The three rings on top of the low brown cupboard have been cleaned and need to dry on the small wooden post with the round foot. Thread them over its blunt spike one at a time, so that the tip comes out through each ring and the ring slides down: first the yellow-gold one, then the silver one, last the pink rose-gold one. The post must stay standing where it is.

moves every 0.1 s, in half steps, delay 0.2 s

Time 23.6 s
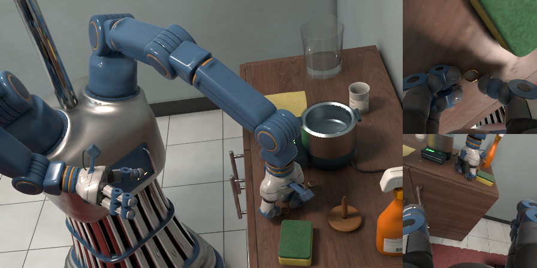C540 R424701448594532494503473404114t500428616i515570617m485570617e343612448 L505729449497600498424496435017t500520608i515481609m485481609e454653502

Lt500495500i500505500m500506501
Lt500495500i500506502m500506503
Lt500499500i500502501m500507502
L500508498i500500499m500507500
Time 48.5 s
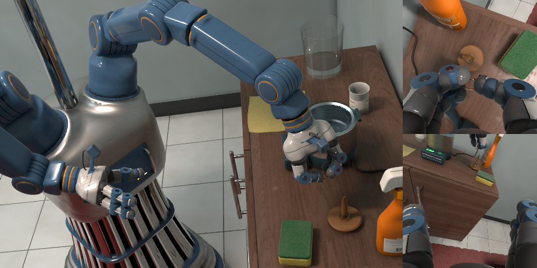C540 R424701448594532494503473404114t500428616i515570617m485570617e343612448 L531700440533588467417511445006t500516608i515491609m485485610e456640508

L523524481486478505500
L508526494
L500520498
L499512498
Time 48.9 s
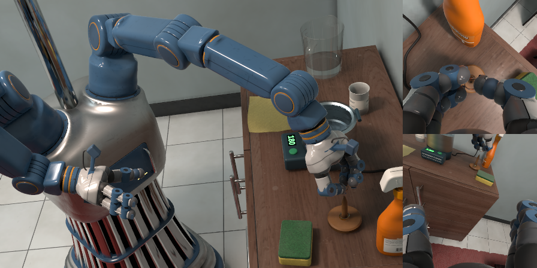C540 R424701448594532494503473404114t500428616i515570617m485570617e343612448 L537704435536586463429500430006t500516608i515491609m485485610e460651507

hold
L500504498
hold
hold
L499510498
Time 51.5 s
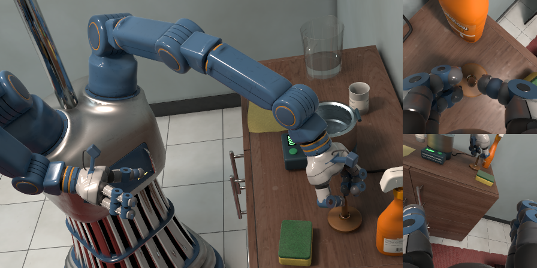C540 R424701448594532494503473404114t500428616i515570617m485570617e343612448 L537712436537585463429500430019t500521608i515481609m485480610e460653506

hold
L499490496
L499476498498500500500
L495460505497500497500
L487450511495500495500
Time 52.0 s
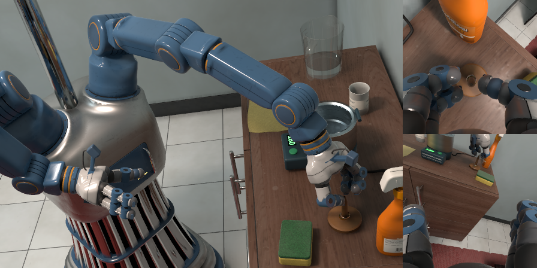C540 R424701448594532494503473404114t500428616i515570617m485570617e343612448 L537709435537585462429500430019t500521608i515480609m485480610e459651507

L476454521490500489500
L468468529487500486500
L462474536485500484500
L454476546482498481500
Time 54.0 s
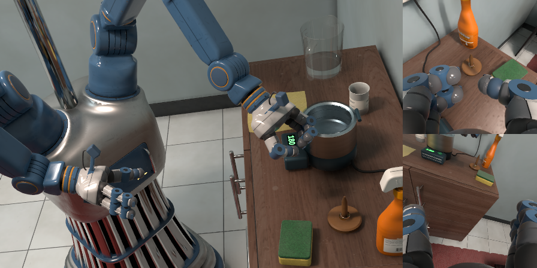C540 R424701448594532494503473404114t500428616i515570617m485570617e343612448 L517691455558557442429500430019t500521608i515480609m485480610e447609530

hold
hold
hold
hold
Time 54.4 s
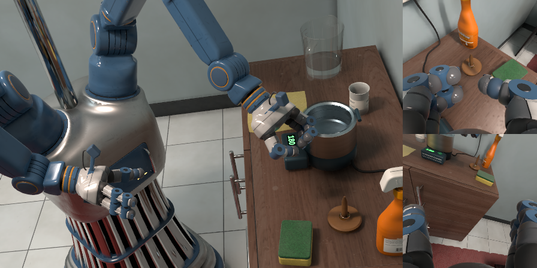C540 R424701448594532494503473404114t500428616i515570617m485570617e343612448 L517691455558557442429500430019t500521608i515480609m485480610e447609530

hold
hold
hold
hold
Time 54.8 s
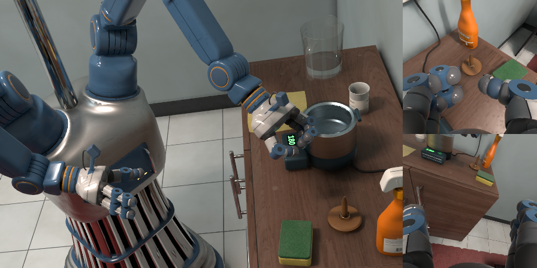C540 R424701448594532494503473404114t500428616i515570617m485570617e343612448 L517691455558557442429500430019t500521608i515480609m485480610e447609530

done
